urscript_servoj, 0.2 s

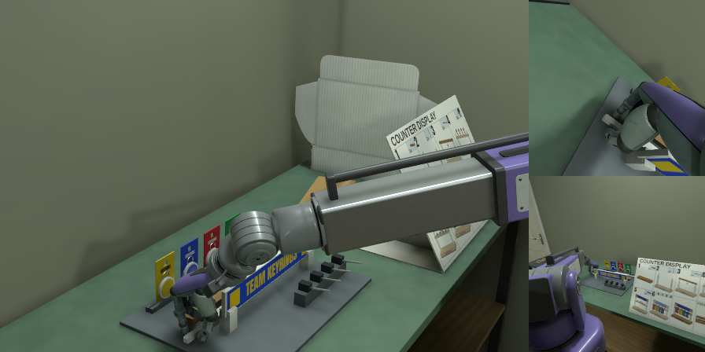R joints -39 78 241 -29 -52 53, 710 458 23, -1 0 -100, 100 -2 -1, 7, tips 15 29 122, 15 66 123, 6 36 87, -9 31 78, -18 32 70. Torso joints 694. Base. Camera 79 1247 697, 50 -79 -36, -84 -54 2
servoj([-0.6793, 1.3631, 0.241, -0.5068, -0.9083, 0.9211])
rq_move(235)
set_thumb([0.015, 0.029, 0.122])
set_index([0.015, 0.066, 0.123])
set_middle([0.006, 0.036, 0.087])
set_ring([-0.009, 0.031, 0.078])
set_little([-0.018, 0.032, 0.070])
set_torso([0.694])
set_base([0.000, 0.000, 0.0000])

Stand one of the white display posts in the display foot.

servoj([-0.6792, 1.3622, 0.241, -0.5083, -0.9072, 0.9222])
set_middle([0.006, 0.036, 0.088])
set_ring([-0.009, 0.031, 0.077])
set_little([-0.018, 0.033, 0.070])
set_base([0.000, 0.000, 0.0004])
